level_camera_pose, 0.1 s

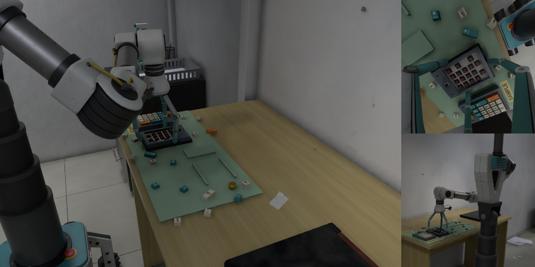R -140 498 939, 0 100 0, -78 0 62, 114, tips 0 -63 199, 54 31 199, -55 31 200. Base. Camera 528, -1 47 88, 100 2 0
R465624485500600500422500562114t500500500i500500500m500500500 B500500500

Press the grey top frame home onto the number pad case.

R465622485500600500422500562106t500506500i494496500m505498500
